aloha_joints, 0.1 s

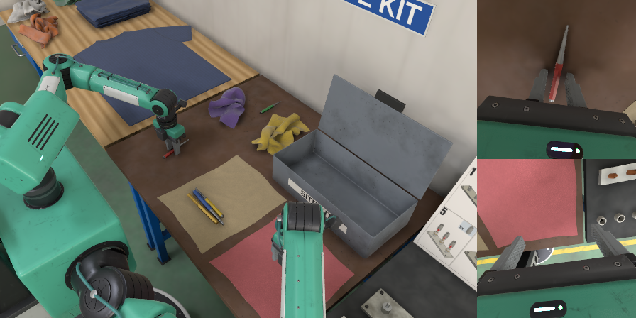R joints 118 79 -104 125 -78 98 -134, 426 -390 155, 0 0 -100, 0 -100 0, 110. L joints 93 60 -100 120 86 -82 70, 495 283 14, 1 0 -100, 19 -98 0, 30. Torso joints 507. Base. Camera 49 -682 1012, 43 56 -71, 78 -62 -2
[1.618, 1.056, -1.751, 2.089, 1.506, -1.430, 1.230, 0.27, 2.064, 1.384, -1.815, 2.181, -1.358, 1.715, -2.340, 1.00, 0.507, 0.000, 0.000, 0.000]

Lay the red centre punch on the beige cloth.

[1.618, 1.054, -1.751, 2.088, 1.507, -1.431, 1.232, 0.21, 2.064, 1.384, -1.815, 2.181, -1.358, 1.715, -2.340, 1.00, 0.507, 0.000, 0.000, 0.000]
